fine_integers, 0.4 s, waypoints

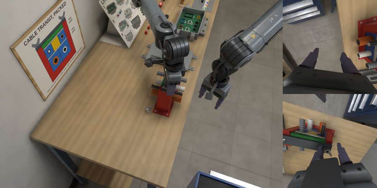R 498 -27 186, 0 -1 -100, 97 24 0, 46. L 489 150 120, 0 0 -100, -58 -81 0, 70. Base. Camera 1047 -57 894, -57 -9 -81, -15 99 0
49823,-2669,18587,19375,24652,-28,4619,48930,14963,12041,29890,-9593,-44,6966,0,0,0

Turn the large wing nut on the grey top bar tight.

52815,-1088,18575,19424,24645,-30,4620,48963,15061,12054,29899,-9590,-41,6966,2,20,0
